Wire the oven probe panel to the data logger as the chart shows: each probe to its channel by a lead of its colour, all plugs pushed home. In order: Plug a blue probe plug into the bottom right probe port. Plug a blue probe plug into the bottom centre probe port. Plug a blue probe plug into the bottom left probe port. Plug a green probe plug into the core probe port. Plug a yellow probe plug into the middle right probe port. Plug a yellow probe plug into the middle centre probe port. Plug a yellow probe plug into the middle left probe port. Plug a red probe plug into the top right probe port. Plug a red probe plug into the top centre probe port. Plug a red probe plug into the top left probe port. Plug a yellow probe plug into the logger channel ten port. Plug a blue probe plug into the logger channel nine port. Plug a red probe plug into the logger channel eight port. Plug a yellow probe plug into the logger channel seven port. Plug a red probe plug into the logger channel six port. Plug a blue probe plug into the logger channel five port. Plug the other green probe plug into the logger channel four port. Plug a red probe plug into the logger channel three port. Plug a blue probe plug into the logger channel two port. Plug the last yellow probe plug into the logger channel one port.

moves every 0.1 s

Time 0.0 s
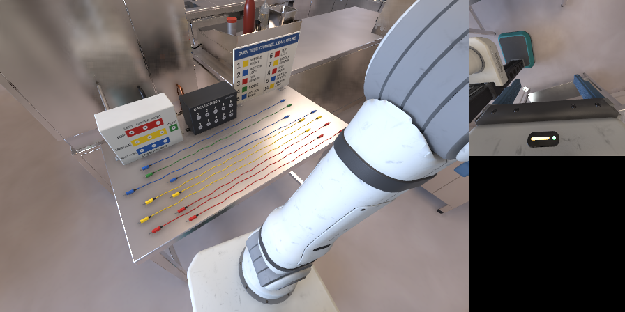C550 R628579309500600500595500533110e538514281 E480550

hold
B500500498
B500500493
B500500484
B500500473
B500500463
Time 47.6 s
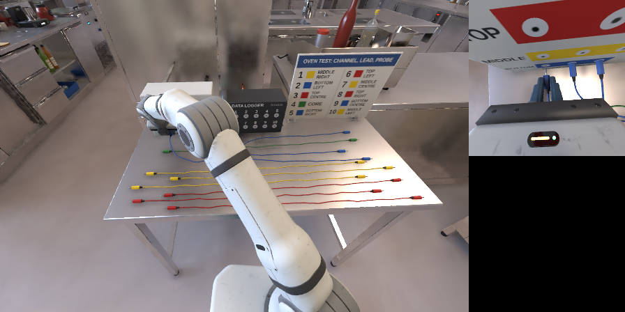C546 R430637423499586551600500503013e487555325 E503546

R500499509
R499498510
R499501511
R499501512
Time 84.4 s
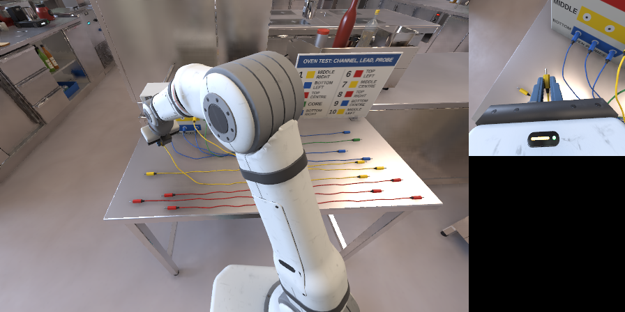C546 R432621390470586541581500559013e504529302 E503546

R516497525500520500500
R516498524500520500500
R516498524500520500500
R515498523500520500500
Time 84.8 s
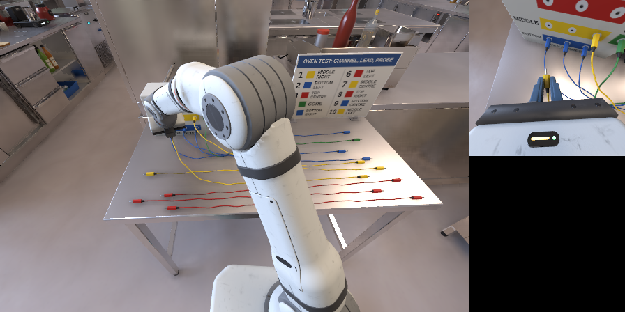C546 R439620401483586548595501533013e503531305 E503546

R513499522500519500500
R511500521500518500500
R509502523500513500500
R507503527501509500500
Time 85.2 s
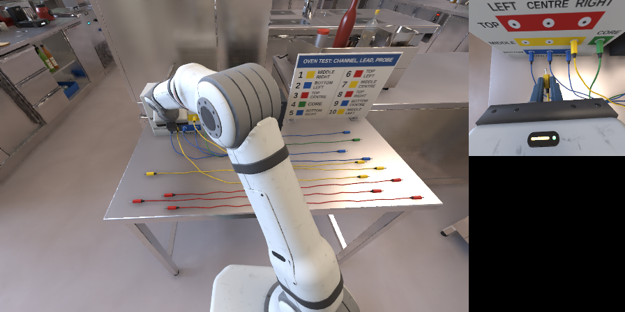C546 R444621410494586550599501510013e500535310 E503546

R504506529501506499500
R500506527500504500500
R499504521500502500500
R500501515
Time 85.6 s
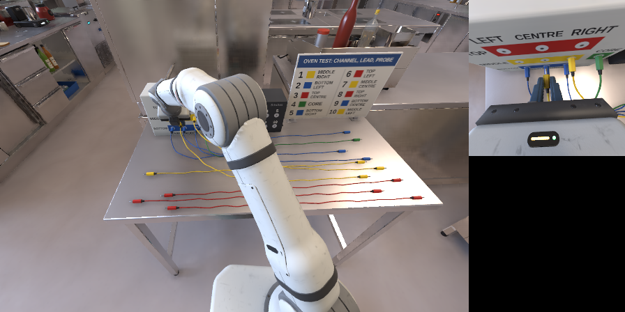C546 R445623421498586551600500505013e497542318 E503546

R499499507
R499500502
hold
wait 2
R500499503
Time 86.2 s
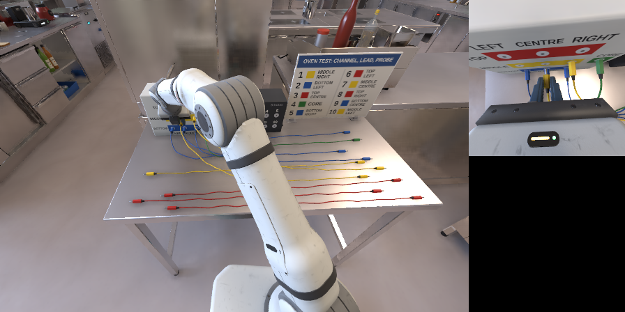C546 R444623422497586551600500505013e497543319 E503546

R499499507
R499499509
R499499509
R500500509
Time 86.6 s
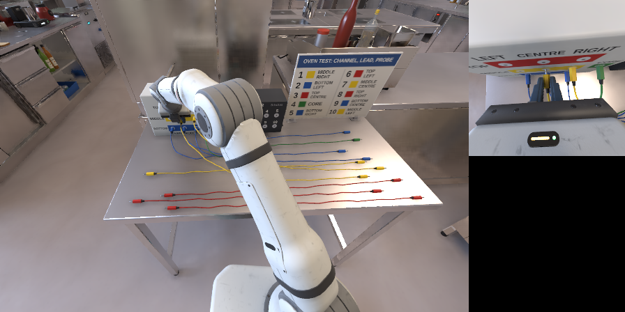C546 R444623425498586551600500505013e496545322 E503546

R499500511
R499500513
R499500513
R499500512
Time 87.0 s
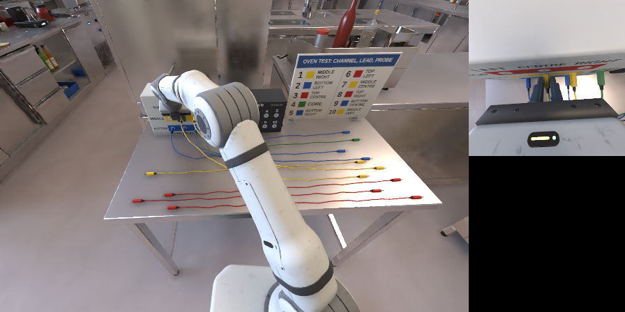C546 R444623428498587549600500505013e495548325 E503546

hold
hold
hold
R500500504
R500500500
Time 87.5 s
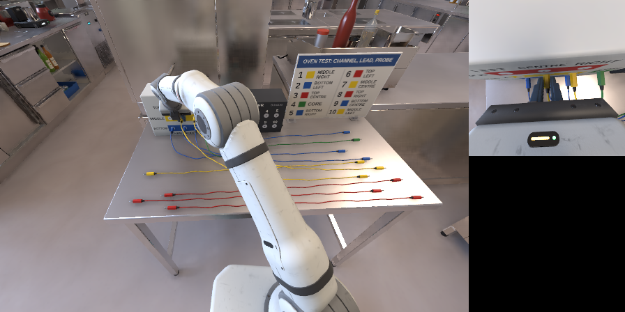C546 R444623428498587550600500505013e496548324 E503546

R500500499
hold
hold
R500500500500500500512
R500500501
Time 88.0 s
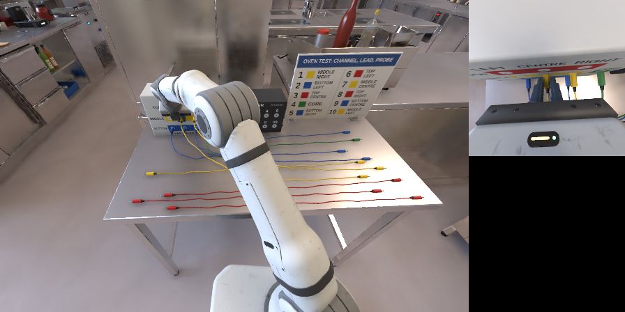C546 R444623428498586551600500505013e496547323 E503546

hold
hold
hold
hold
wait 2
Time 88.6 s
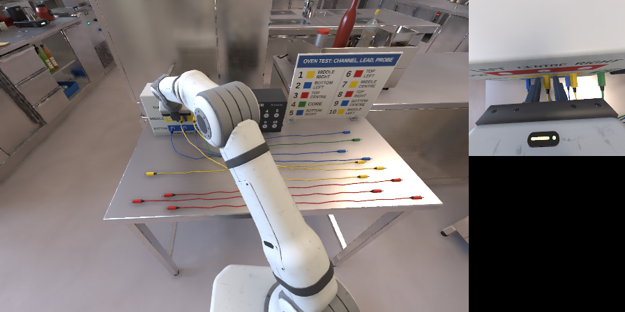C546 R444623428498586551600500505025e496547323 E503546

R500492489
R499485479500499500500
R496484473500493500500
R493491474500487500500
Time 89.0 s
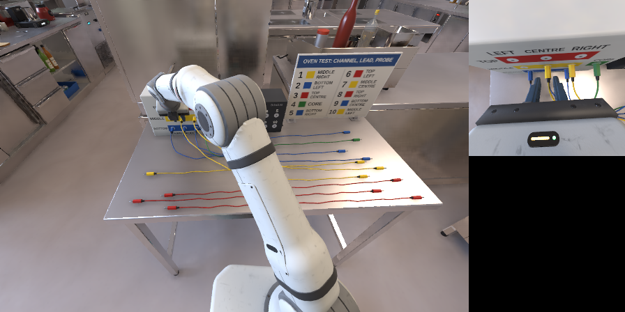C546 R443618421495586551600500509025e498541318 E503546

R490495473500483500500
R488496471500481500500
R488496471500480500500
R488497472499480500500
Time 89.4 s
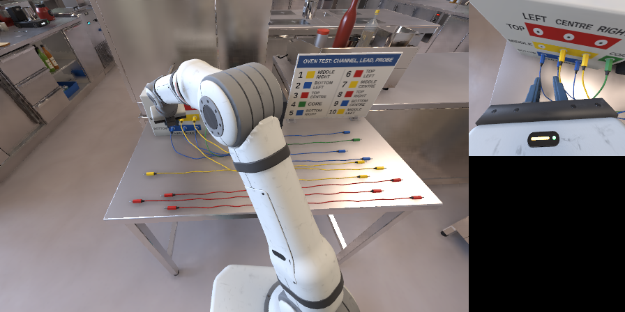C546 R438616409482586548593500536025e501534310 E503546

R488498472499481500500
R488499472500481500500
R489500472500480500500
R489501474500480500500
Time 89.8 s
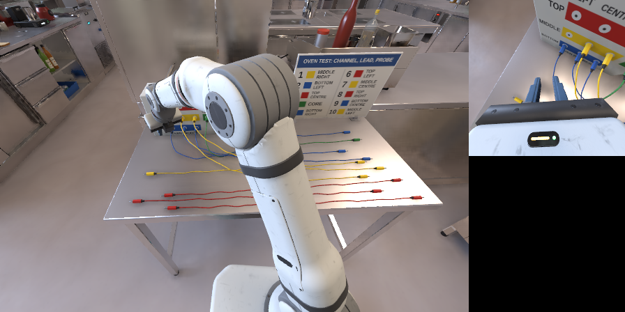C546 R433616397469586541579500561025e504530305 E503546

R489504475499480500500
R489507475499480500500
R491510475500480500500
R491511475500481500500
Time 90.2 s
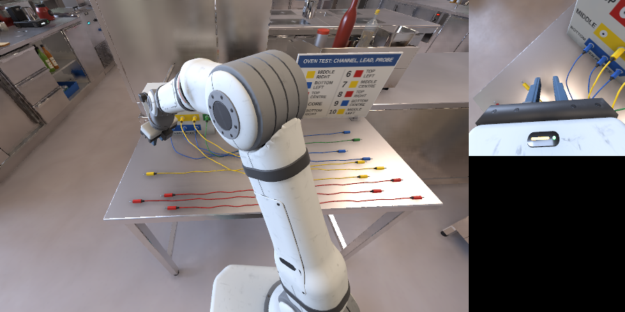C546 R428619386459586529558500581025e505529302 E503546

R491514477500481500500
R492516479500480500500
R493516481500480500500
R493515482500480500500
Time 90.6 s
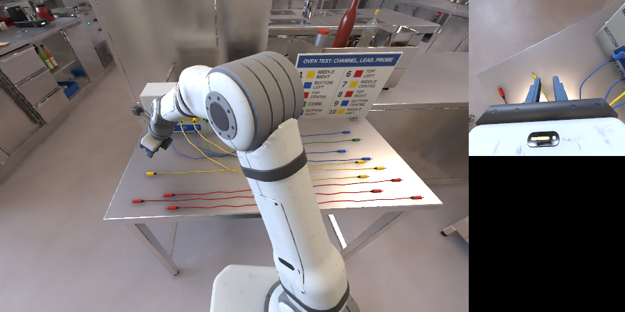C546 R424625377452586517532500595025e504529303 E503546

R493516484500483500500
R494517487499486500500
R494520491499489500500
R493520495500491500500
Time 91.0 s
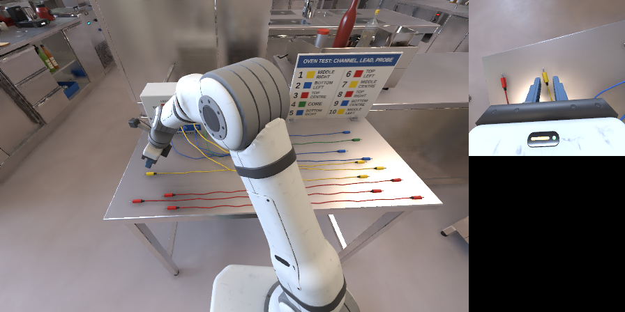C546 R421633372450586505511500599025e501532307 E503546

R495513497
R498504499
hold
hold
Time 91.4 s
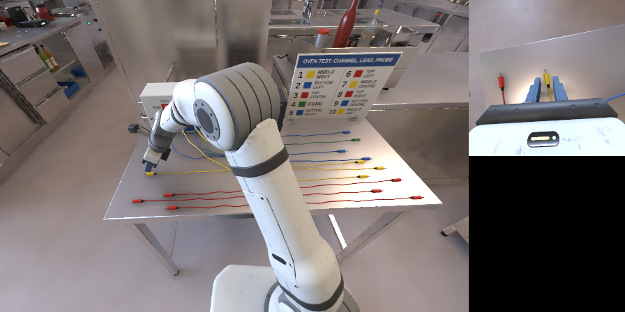C546 R420636371450586503507500600025e499534308 E503546

hold
R499506500500497500500
R497512500500493500500
R495515500500492500500
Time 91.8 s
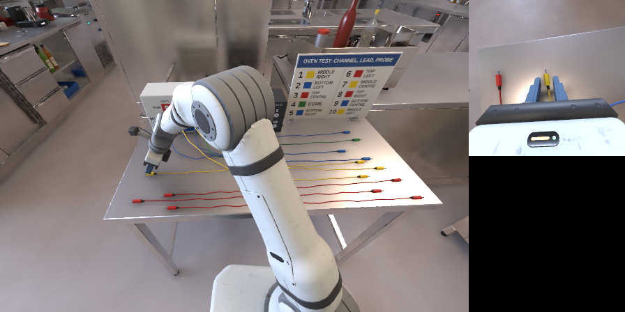C546 R419640371450586500500500600025e498536310 E503546

R495514500500493500500
R497515499
R499515500
R500510500
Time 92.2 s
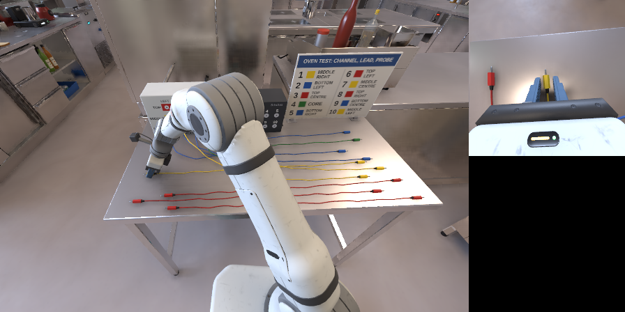C546 R418646371450586497496501600025e495539313 E503546

R501504500
hold
R500502500
hold
R500502500500500500476
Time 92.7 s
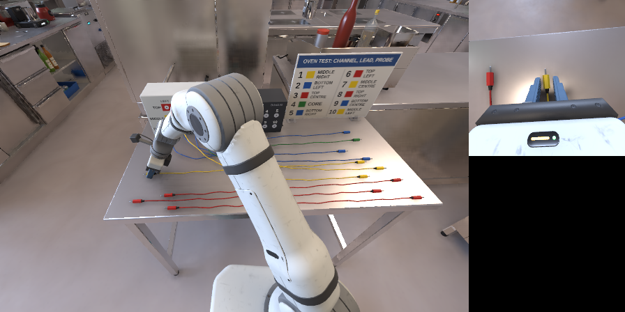C546 R418646371449586498496500600024e495540314 E503546

hold
hold
R500502499
hold
hold
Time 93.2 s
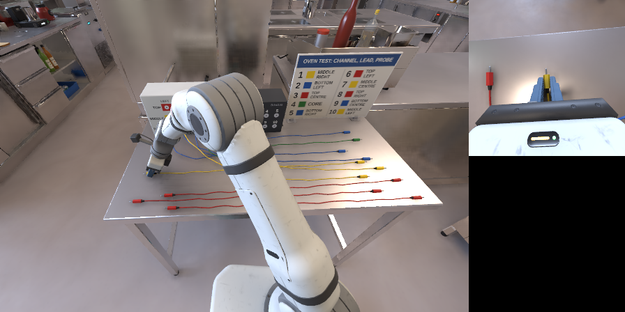C546 R418646371449586498496500600013e495540314 E503546

hold
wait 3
R503489500500502499500
R505477503500505499500
R505473508500510500500
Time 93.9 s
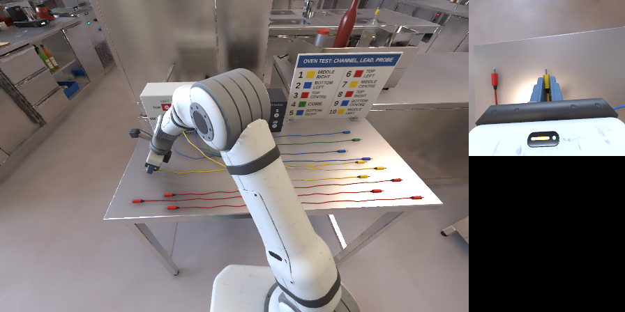C546 R419640372450586501501500600013e497537312 E503546

R504479512500515500500
R504482515500518500500
R504483515500519500500
R504483517500519500500
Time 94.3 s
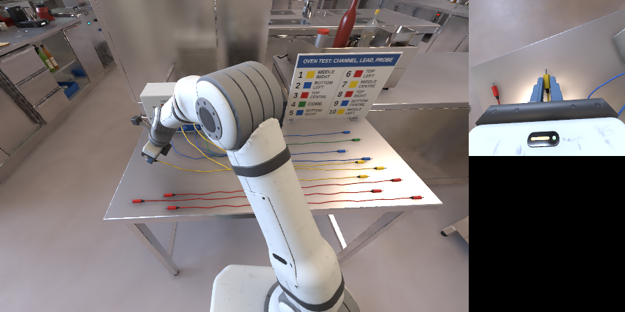C546 R421632378452586514528500596013e500534308 E503546

R504484518500519500500
R504484518500520500500
R504485517501520500500
R504487517501520500500
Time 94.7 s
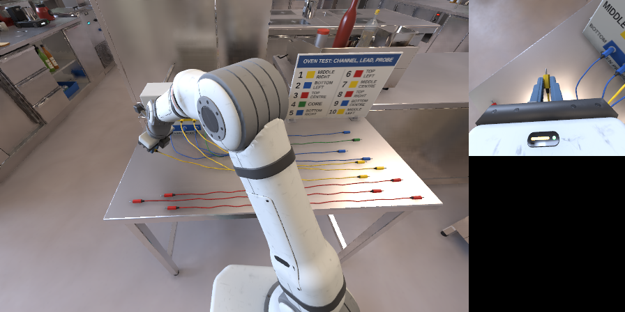C546 R423626386458586527554500584013e501532306 E503546

R505489517500520500500
R506490517500519500500
R505491518500519500500
R505493517500520500500
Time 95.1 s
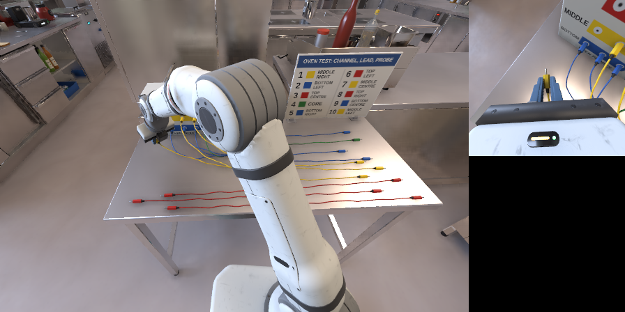C546 R426622394467586538576500565013e500532306 E503546

R505495517500520501500
R506497516501520501500
R506497516501520500500
R505498516500520500500
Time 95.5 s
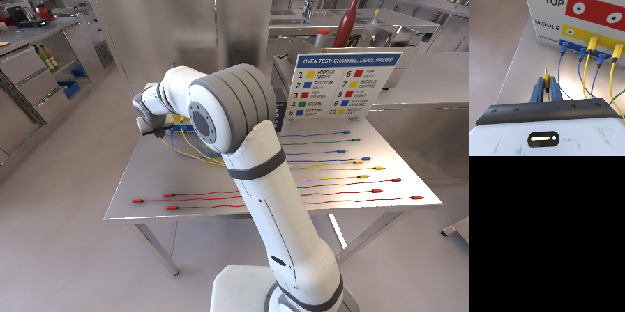C546 R428620401479586547592500540013e498534307 E503546

R505499516500520500500
R505500515500519500500
R504500515500518500500
R503501520500514500500
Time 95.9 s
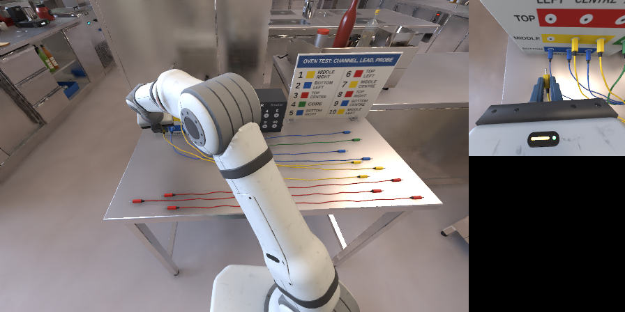C546 R430620407493586551599500514013e494538311 E503546

R502503525500509500500
R501506527500506500500
R500506526501505500500
R499504521
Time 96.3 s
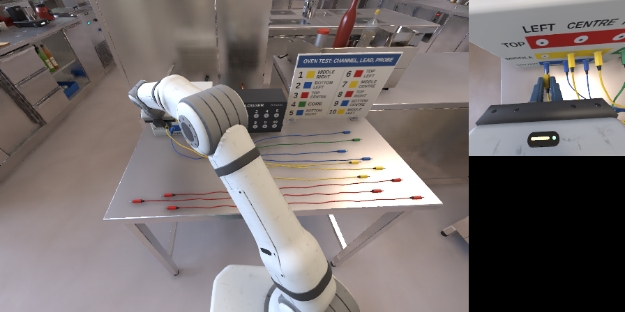C546 R431623419498586551600500505013e490546318 E503546

R499501515
R500500508
hold
R500499500
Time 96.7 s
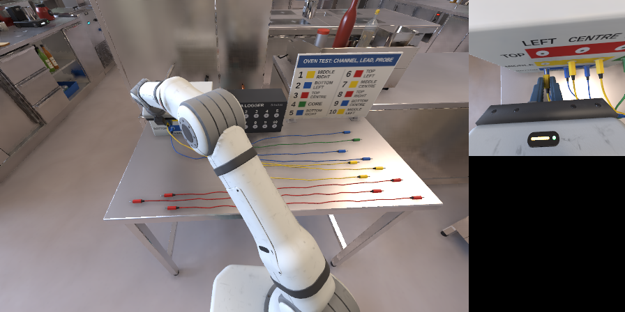C546 R431623422498586551600500505013e489549321 E503546

hold
hold
hold
hold
hold
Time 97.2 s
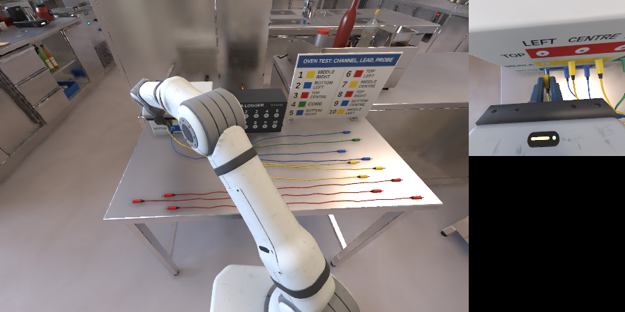C546 R431623422498586551600500505013e489549321 E503546

hold
hold
R499500504
R499500507
R499500509
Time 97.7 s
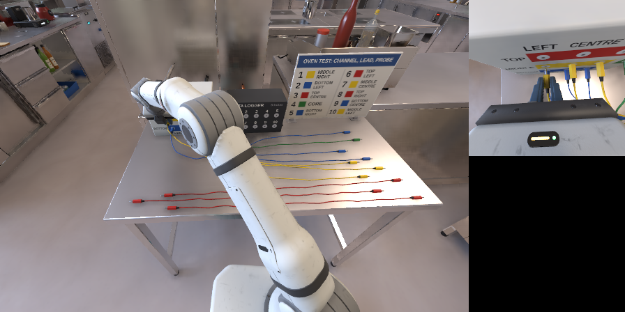C546 R431623424498586551600500505013e489550322 E503546

R499499509
R499500509
R499500511
R499500512
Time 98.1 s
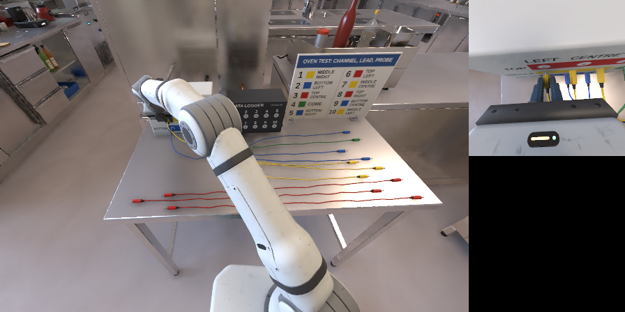C546 R430623427498586550600500505013e488554325 E503546

R499500513
R499501512
hold
hold
R499500504
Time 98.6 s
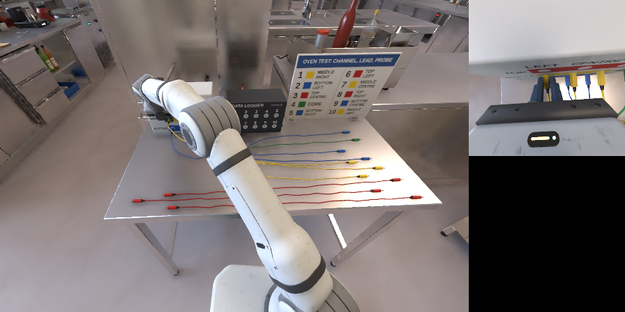C546 R430623428498587550600499504013e487556327 E503546

R500500500
R500500499
hold
R500500499
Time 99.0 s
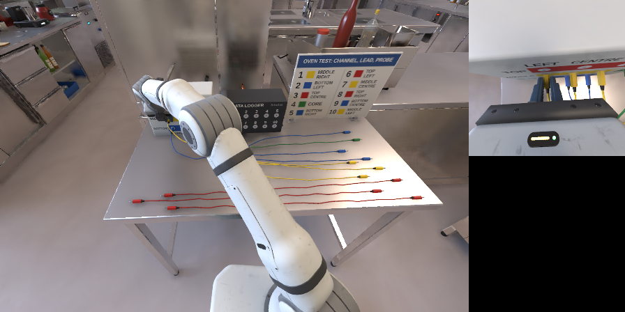C546 R430623427498586551600500505013e488554325 E503546

hold
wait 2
R500500500499500500512
hold
R499500501500500500500
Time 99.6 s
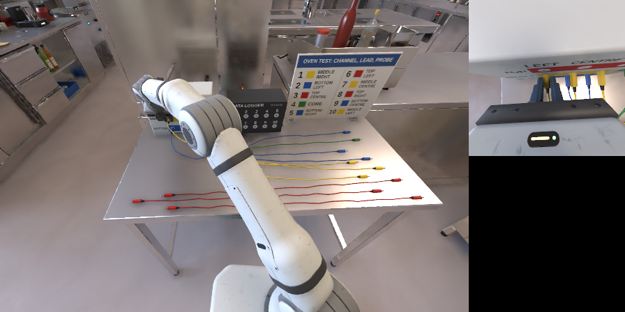C546 R430623428498586551600500505018e488554325 E503546

hold
hold
hold
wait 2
R502493489
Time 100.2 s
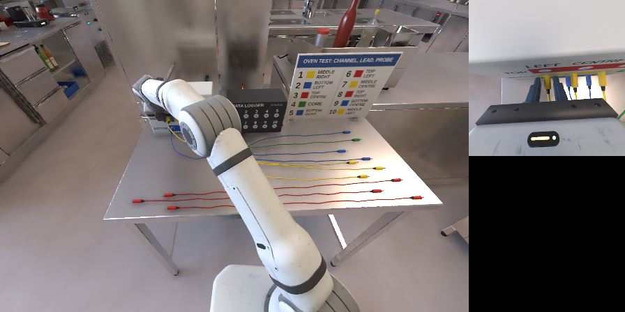C546 R430623428498586551600500505025e488554325 E503546

R503486479500499500500
R504487471500494500500
R505496470500487500500
R507502468500483500500
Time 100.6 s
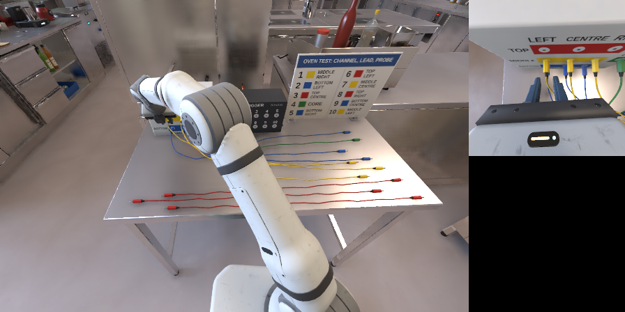C546 R431619417493586551599500514025e493544317 E503546

R508503466500482500500
R508504465499481500500
R508505466499481500500
R508505466500481500500
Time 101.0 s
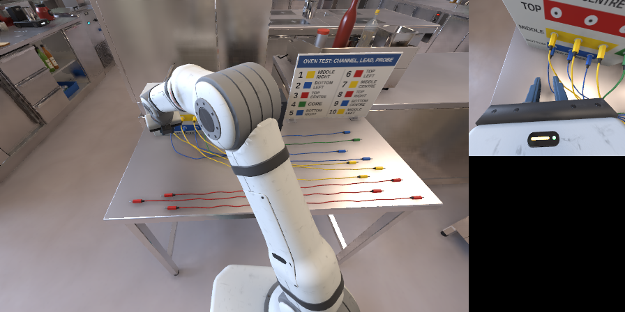C546 R435621402479586547591500541025e501533308 E503546

R508504465500481500500
R508504465499481500500
R508505465499481499500
R508505465500481499500
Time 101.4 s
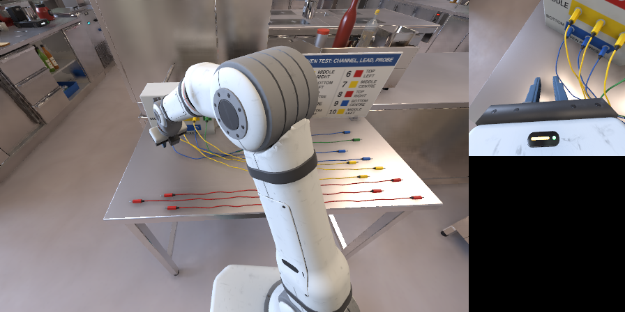C546 R438623387467586539576500565025e508527300 E503546

R508505464500481500500
R509504464499481500500
R509505465499480500500
R509505465500480500500
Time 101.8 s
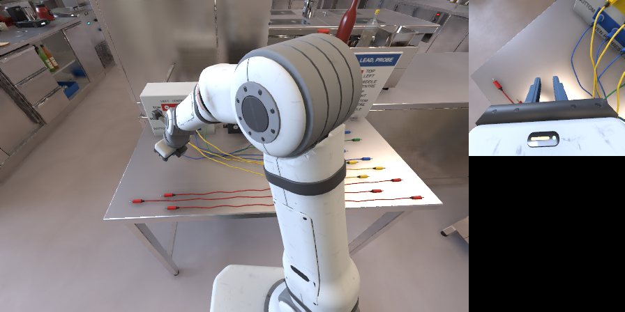C546 R441625372457586528555500584025e513522293 E503546

R509505464500480500500
R509505463500480499500
R509505464500481499500
R509505464499481500500
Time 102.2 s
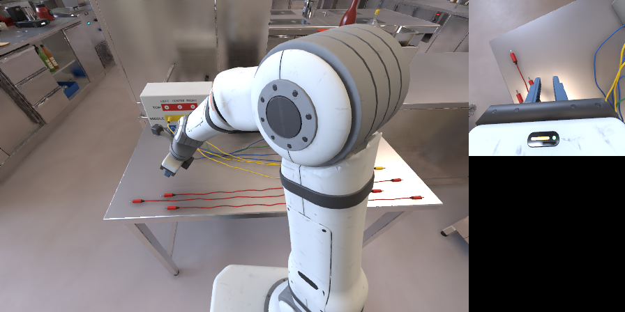C546 R445627356451586515529499596025e518519288 E503546

R510505464499480500500
R509505466500480500500
R508506467500481500500
R507508471500483499500
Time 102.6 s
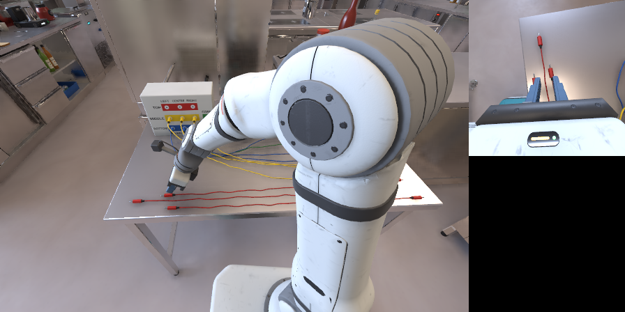C546 R448629341449586500500500600025e521518284 E503546

R505510477500486499500
R500514485499488500500
R496517492499491500500
R497513497500495500500
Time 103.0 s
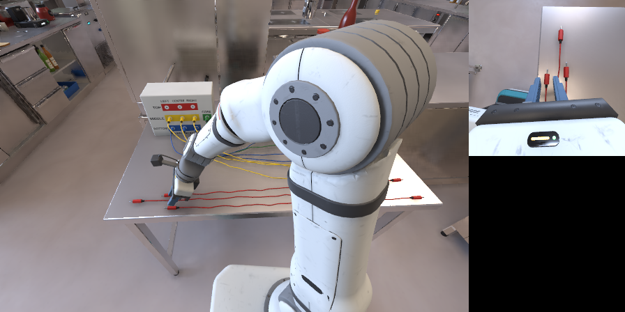C546 R448635334450586491482500598025e519519286 E503546

hold
hold
hold
hold
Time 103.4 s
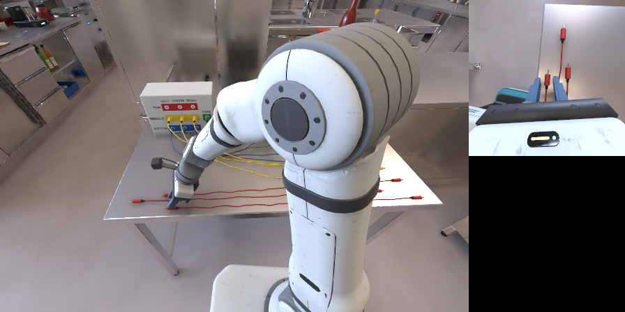C546 R448636334450586490481500598025e518519287 E503546

R499503500500503500500
R498507500500506500500
R497509500500508500500
R497510499500509500500
